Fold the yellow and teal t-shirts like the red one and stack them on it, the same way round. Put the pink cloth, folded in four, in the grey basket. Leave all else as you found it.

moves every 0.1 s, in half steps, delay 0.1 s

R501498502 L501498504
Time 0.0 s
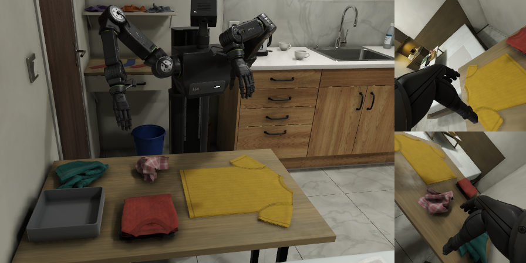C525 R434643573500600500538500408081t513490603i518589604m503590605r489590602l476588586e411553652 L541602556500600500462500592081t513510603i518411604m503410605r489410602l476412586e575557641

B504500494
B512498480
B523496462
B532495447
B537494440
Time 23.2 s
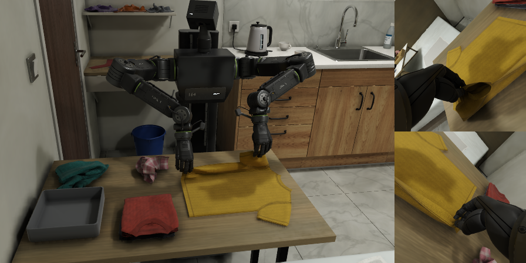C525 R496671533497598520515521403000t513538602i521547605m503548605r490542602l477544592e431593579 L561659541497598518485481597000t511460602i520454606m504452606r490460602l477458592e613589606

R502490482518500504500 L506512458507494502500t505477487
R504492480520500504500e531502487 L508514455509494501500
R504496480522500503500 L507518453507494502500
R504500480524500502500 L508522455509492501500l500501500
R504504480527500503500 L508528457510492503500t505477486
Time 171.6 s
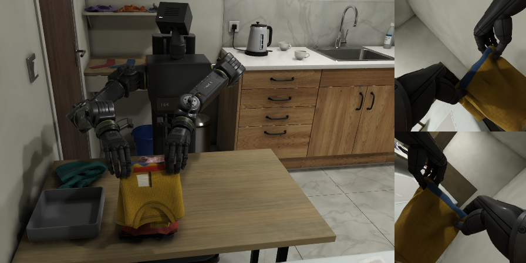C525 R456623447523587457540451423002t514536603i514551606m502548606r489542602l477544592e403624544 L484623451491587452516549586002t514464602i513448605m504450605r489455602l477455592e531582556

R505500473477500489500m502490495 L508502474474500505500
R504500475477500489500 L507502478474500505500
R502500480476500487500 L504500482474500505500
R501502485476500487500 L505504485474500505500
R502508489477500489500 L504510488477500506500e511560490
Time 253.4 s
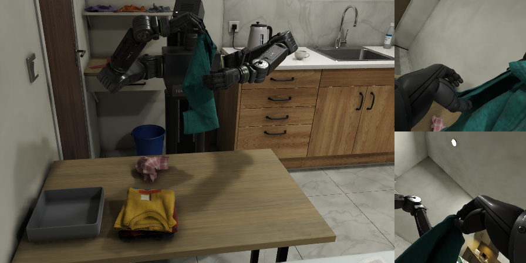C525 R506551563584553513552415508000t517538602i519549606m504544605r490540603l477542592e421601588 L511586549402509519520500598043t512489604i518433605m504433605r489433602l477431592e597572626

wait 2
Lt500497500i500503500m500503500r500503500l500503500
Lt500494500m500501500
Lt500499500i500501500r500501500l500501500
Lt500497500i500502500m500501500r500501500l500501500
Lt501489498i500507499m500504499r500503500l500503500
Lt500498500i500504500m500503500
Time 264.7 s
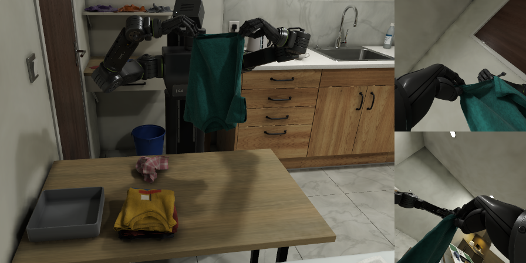C525 R500553561583556506556417503000t517539602i520549606m504544605r490540603l477541592e414602590 L540551550408538486537593506000t510455600i520454605m502449607r490458602l477456592e599577625

hold
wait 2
Rt500523487i497479491l500501500 L498498505499492504500
R497500503t499514493i497485494m499496498r500503500l499503500 L496500506497484510500
R497500503500502500500t497498500i499496498m499503500r500508500l499508500e494494502 L494500506496478512500
R495500504t498492503i501498499m499504501l500507500 L494500506496474514500
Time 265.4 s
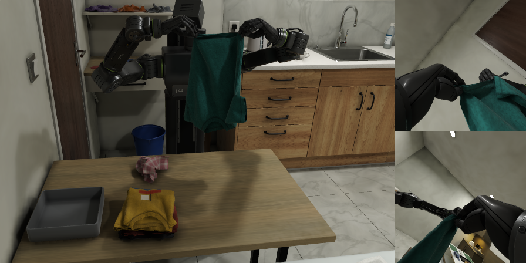C525 R500553561583556506556417503000t515539602i517550607m504544605r490541602l477542592e414602590 L540551550408535481534594507000t510455600i520454605m502449607r490458602l477456592e601578626

Rt497485503i500504499m500510501r500509500l500510500 L496500508496472514500
R492500503498502501500t498490502i500502499m500505500r500504500l500505500 L496498508496470514500
R492502503t499490500i500507500m500507500r500507500l500508500 L498498507498468513500
R492502501t500499500i500501500m500501500r500503500l500502500 L498498507500466513500
R490504501t501495499i500506500m500505500r500507500l501507500 L500498506502466512500
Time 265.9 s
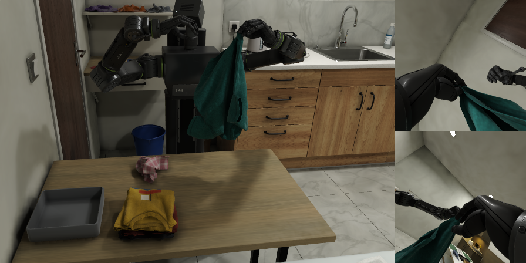C525 R499553561583556504556417503017t512524605i518553605m503553605r490552602l476554592e413601591 L539550550411526463523597510000t509454600i520454605m502449607r490458602l477456592e609582633

R485504501502502499500t501499500i500502500m500502500r500503500l500503500 L500498506502466512500
R483508500509506495500t500494500i500506500m500506500r500507500l500507500 L502498506503468509500
R478510499516512492500t500498500i500502500m500502500r500502500l500502500 L502500506504472505500
R476514498524516490500t500495500i500505500m500504500r500505500l500505500 L502500506505476502500
R470516498528520490500t500499500i500501500m500501500r500501500l500501500 L502500506504478501500
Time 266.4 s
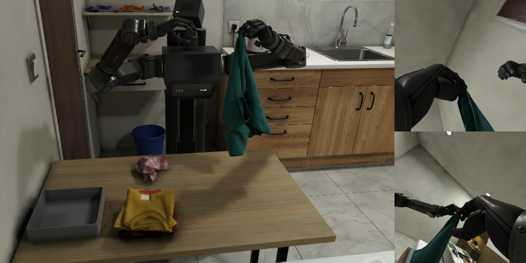C525 R496555560584554504554416497026t512520605i518558605m503558605r490559603l477561592e410603593 L540550550419521445514598517000t509454600i520455605m502449607r490458602l477456592e614587637

R467520497532522489500t500497500i500503500m500503500r500503500l500503500 L503498503504480501500
R465522497534524488500 L503498503504480501500
R465526495533524486500t500497500i500503500m500503500r500503500l500503500 L505498502504480501500
R465528495533524486500 L506498504506480500500
R465530495533524486500t500498500i500502500m500502500r500502500l500502500 L506498504506480500500
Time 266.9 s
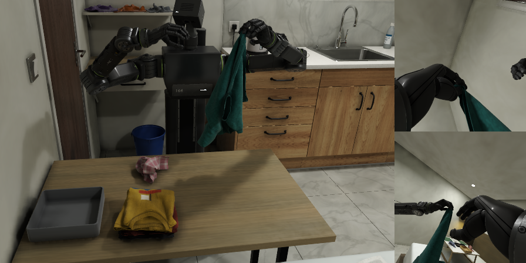C525 R490559559589546501545415470033t512517605i518562605m503562605r490563603l477564592e399607599 L541550550428523435511597522000t509454600i520455605m502449607r490458602l477456592e615591638

R467530497533522486500t500498500i500502500m500502500r500502500l500502500 L505498502506480500500
R469532496536522488500 L507498502506480498500e498526488
R471534497536520488500t500498500 L505498502507480495500
R471534497536520488500m500501500 L505498502509480495500
R473536497536518488500i500501500m500501500r500501500l500501500 L505498502511480494500
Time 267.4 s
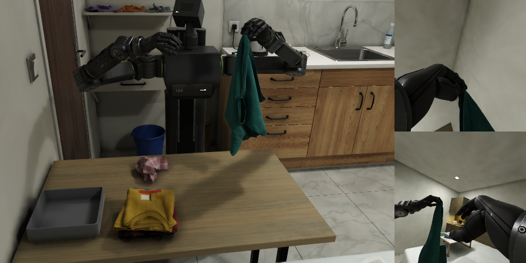C525 R484565558592538498531422445038t512514605i518564605m503564605r490565603l477566592e389608609 L543550550437527427509596528000t509454600i520455605m502449607r490458602l477456592e616596637

R473538497537518489500 L505498502511480494500
R475540496538518489500t501499500i500502500m500501500r500502500l500502500e467472550 L505498502511478494500
R478542497537520489500e468468549 L505498502510478492500
R478542499538520487500t500498500m500502500e472468548 L505498502508478493500
R480544498538518487500e477474542 L505498502510480492500
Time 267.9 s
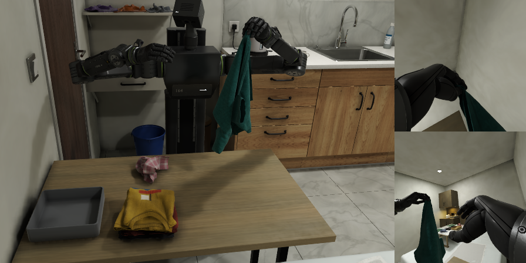C525 R479573556595532494517437424040t513513605i518566605m503566605r490566603l476568592e381604619 L544550549449535421509593536000t509454600i520455605m502449607r490458602l477456592e615595637

R481546500538518487500t500498500i500501500r500501500l500501500 L503500503510480492500
R483546500538516487500 L503500503513480489500
R485548499538516487500i500501500m500501500r500502500 L503500503514478487500
R487550498537516485500 L503500503514478485500
R487552498537516485500t500499500i500501500l501501500 L505500502516478484500
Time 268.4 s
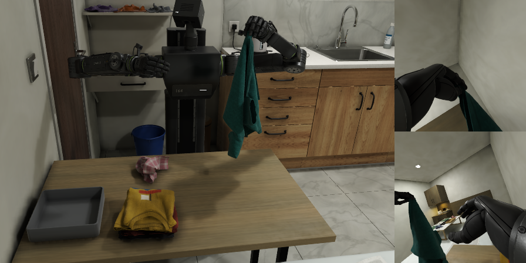C525 R476582555596525490502457410044t513511605i518567605m503568605r490568603l476569592e378601626 L545551549463544418509589544000t509454600i520455605m502449607r490458602l477456592e614591636

R489550500535516486500 L505500502514478485500
R489548500533514486500t500499500 L503500503514480487500
R492542501530512488500 L503500503512482487500
R494536500524510490500 L503500503509486490500
R498526501517508494500 L501500502506490494500
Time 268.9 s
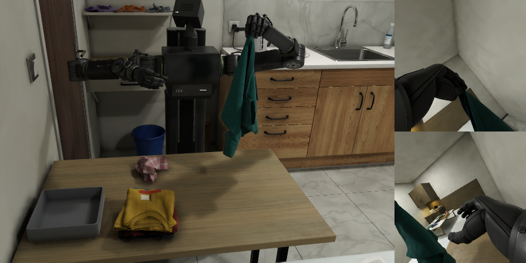C525 R473591555597518486490479403045t513510605i518568605m503568605r490569603l477570592e376605629 L546552549479555419511584554000t509454600i520455605m502449607r490458602l477456592e612586635

R499518503511506496500 L501500502504494494500
R501510502 L501500502503496497500
L501498504
hold
hold
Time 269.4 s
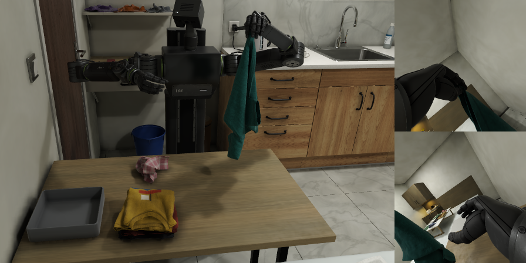C525 R473595555597517484486486402045t513510605i518568605m503568605r490569603l477570592e376606629 L546552549484557420511582556000t509454600i520455605m502449607r490458602l477456592e611584635

hold
hold
hold
hold
hold
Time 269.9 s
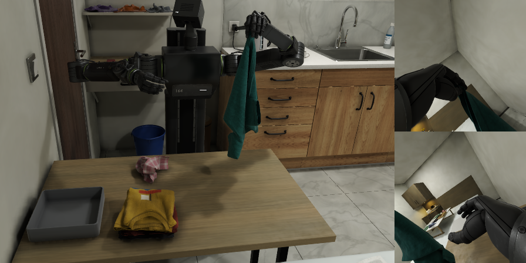C525 R473595554597517484486486402045t513510605i518568605m503568605r490569603l477570592e376606629 L546552549484557420511582556000t509454600i520455605m502449607r490458602l477456592e611584635

hold
hold
hold
hold
hold
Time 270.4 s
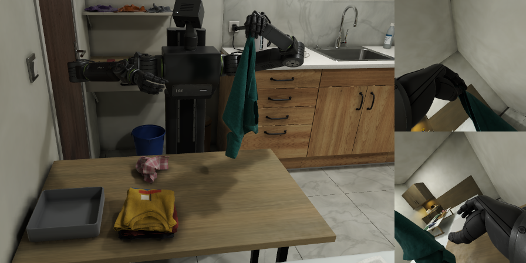C525 R473595554597517484486486402045t513510605i518568605m503568605r490569603l477570592e376606629 L546552549484557420511582556000t509454600i520455605m502449607r490458602l477456592e611584635

hold
hold
hold
hold
hold
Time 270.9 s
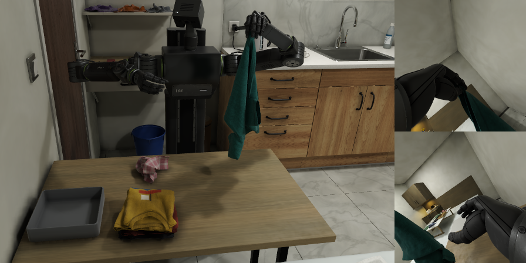C525 R473595554597517484486486402045t513510605i518568605m503568605r490569603l477570592e376606629 L546552549484557420511582556000t509454600i520455605m502449607r490458602l477456592e611584635

hold
hold
hold
hold
hold
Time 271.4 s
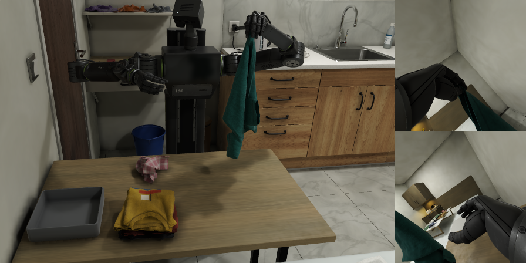C525 R473595554597517484486486402045t513510605i518568605m503568605r490569603l477570592e376606629 L546552549484557420511582556000t509454600i520455605m502449607r490458602l477456592e611584635

hold
hold
hold
hold
hold
hold
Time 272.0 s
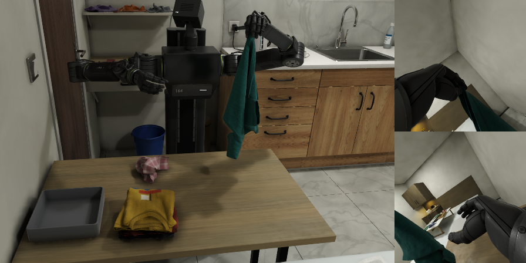C525 R473595554597517484486486402045t513510605i518568605m503568605r490569603l477570592e376606629 L546552549484557420511582556000t509454600i520455605m502449607r490458602l477456592e611584635

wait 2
L501498502501498502500
R501500502 L500498500501498504500
R503502503498502501500 L497500497501496510500
R505504502498504501500 L494500494503492516500
R509508501497506503500 L492502488505488521500
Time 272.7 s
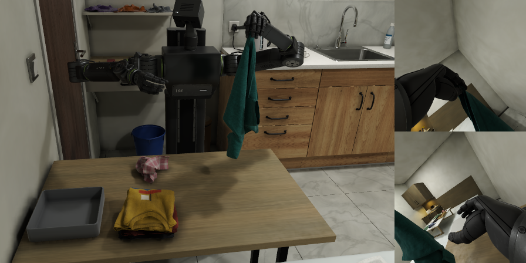C525 R473595554597517483486485402045t513510605i518568605m503568605r490569603l477570592e376606629 L546552549483558420508582557000t509454600i520455605m502449607r490458602l477456592e610584634

R511510500495506504500 L488502485507486527500
R511512500493506505500 L487502481509484531500
R513514500493508505500 L486502479510482535500e472492469
R513514500491508503500 L486502479509480537500e471490470
R513514500491510503500 L485502480509480539500
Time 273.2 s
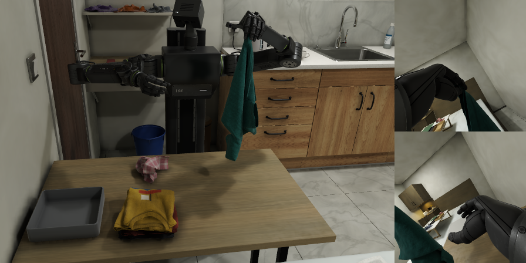C525 R475597554596519478482482403045t513510605i518568605m503568605r490569603l477570592e377608627 L544553545480559421487578561000t509454600i520455605m502449607r490458602l477456592e606583629

R513514502491510503500 L484502478509480539500
R513514502493510505500 L484504478511480538500
R513514500493510505500 L484504478511480538500e463484473
R513514500491508505500 L485502480511480538500e466476480
R515514499491508503500 L485502480509480539500e466466487
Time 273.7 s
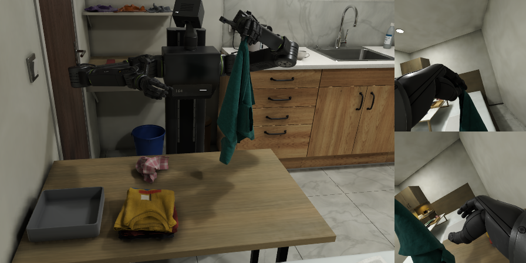C525 R477600553594520471476476406045t513510605i518568605m503568605r490569603l477570592e378610625 L540554540475558423459566563000t509454600i520455605m502449607r490458602l477456592e600581623

R515514501491508503500 L485502480509480539500e464464489
R515514499492510503500 L486502477509480539500e463462492
R513514500493510505500 L486502477511480538500e461462492
R513514502491510505500 L486502479511480538500e461464492
R513514502491508505500 L485504480511480538500e459464493
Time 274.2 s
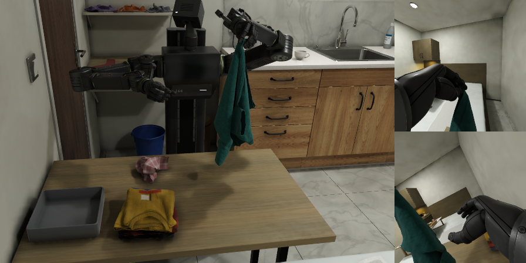C525 R480603552591521464471470409045t513510605i518568605m503568605r490569603l477570592e380613621 L537554535470557423436547560000t509454600i520455605m502449607r490458602l477456592e593574621

R515514501491508505500e512508481 L485502480509480539500e459466493
R515514499492508503500 L486502479509480539500e458468494
R515514499492510503500 L486502479511480538500e456468494
R515514499491510503500 L486504479511480538500e453470493
R513514502491510505500 L485504480511480538500e453470493
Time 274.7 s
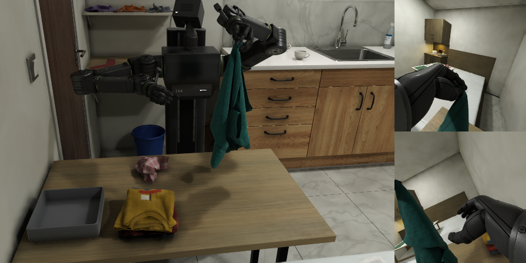C525 R482607552588521458467464413045t513510605i518568605m503568605r490569603l477570592e382615618 L534555531465554423419524553000t509454600i520455605m502449607r490458602l477456592e585568620

R513514502491510505500 L485502480509478539500e451472494
R513514502493508505500 L485502480509480539500e451474494
R515514501492508503500 L485502480511480537500e449476494
R515514499492508503500 L487504481511480537500e449480494
R513514500492508503500 L488502483509482533500e452482496
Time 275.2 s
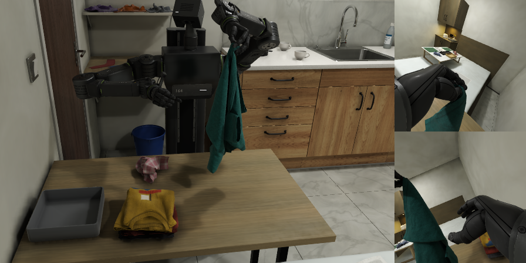C525 R485610551585521451463459417045t513510605i518568605m503568605r490569603l477570592e385618614 L530556526462550422409497542000t509454600i520456605m502449607r490458602l477456592e576562619

R511512500493508505500 L490502484508484529500e458486495
R509508501495506504500 L492500488507488525500e465488497
R509506501 L494500494504490518500e474490498
R507504502498502501500 L497498497502494512500e481494500
R505502502498502501500
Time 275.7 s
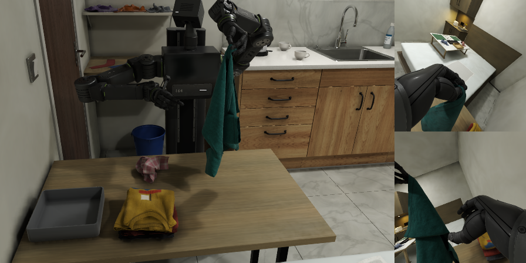C525 R486612551582521447460455420045t513510605i518568605m503568605r490569603l477570592e388621612 L528556523461548421408479533000t509454600i520456604m502448607r490458602l477456592e569559619

hold
hold
hold
hold
hold
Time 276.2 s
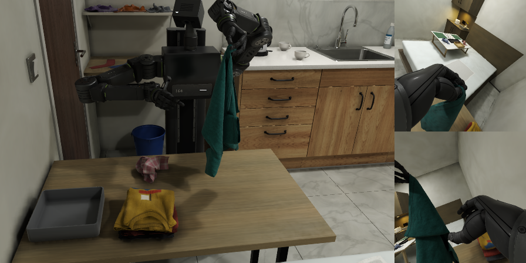C525 R486612551582521446460454421045t513510605i518568605m503568605r490569603l477570592e388621611 L528556522461547421408478532000t509454600i520456604m502448607r490458602l477456592e567558619

L503498503501500502500
R503498501 L504498505
hold
hold
hold
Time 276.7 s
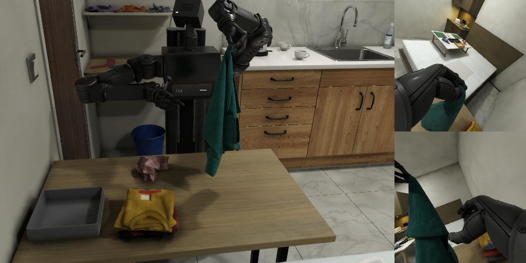C525 R487612550582521446460454421045t513510605i518568605m503568605r490569603l477570592e389621611 L528556523461547421408477532000t509454600i520456604m502448607r490458602l477456592e568558619

hold
hold
hold
hold
hold
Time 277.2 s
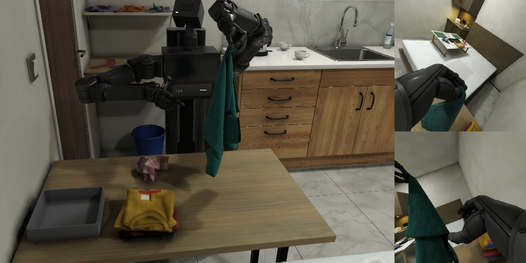C525 R487612550582521446460454421045t513510605i518568605m503568605r490569603l477570592e389621611 L528556523461547421408477532000t509454600i520456604m502448607r490458602l477456592e568558619

hold
hold
hold
hold
hold
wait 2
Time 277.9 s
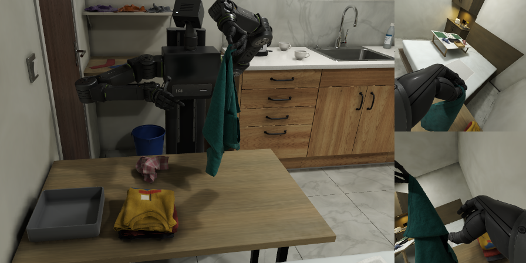C525 R487612550582521446460454421045t513510605i518568605m503568605r490569603l477570592e389621611 L528556523461547421408477532000t509454600i520456604m502448607r490458602l477456592e568558619

hold
hold
R503500503498500501500
R506500504494502502500
R510502505491504503500
R515504505484506503500
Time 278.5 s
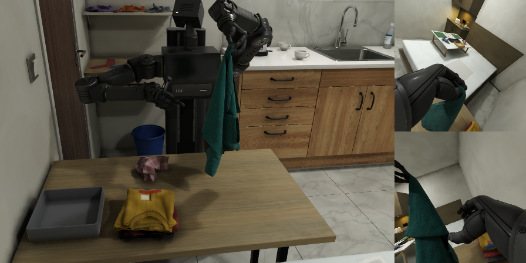C525 R487612550581520446459453422045t513510605i518568605m503568605r490569603l477570592e389621611 L528556523461547421408477532000t509454600i520456604m502448607r490458602l477456592e568558619

R522506507479508505500
R526508508473512507500
R532510506467514509500
R534512507463516509500
R538512506461516509500
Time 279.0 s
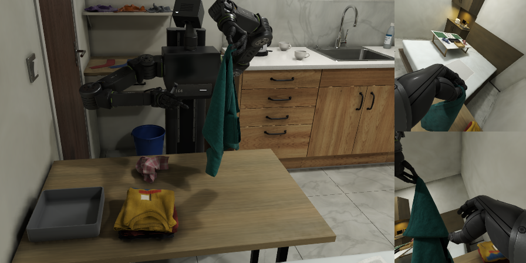C525 R491614551577515437457439433045t513510605i518568605m503568605r490569603l477570592e393627607 L528556523461547421408477532000t509454600i520456604m502448607r490458602l477456592e568558619

R538512506459516510500
R538512506459516510500e551552482
R538512506461516509500e556562489
R540510505461516509500e557568495
R539510503461516509500e557566499
